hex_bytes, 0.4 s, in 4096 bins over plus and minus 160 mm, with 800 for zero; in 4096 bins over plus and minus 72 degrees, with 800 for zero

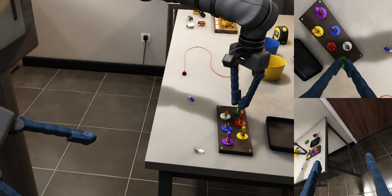R -108 376 370, 79 60 11, -19 42 -89, 124. L 263 499 787, 0 100 0, -56 0 83, 8. Camera 547, 1 53 85, 100 -1 0

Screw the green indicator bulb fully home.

800800800800800800000801804804802802D4EFF3
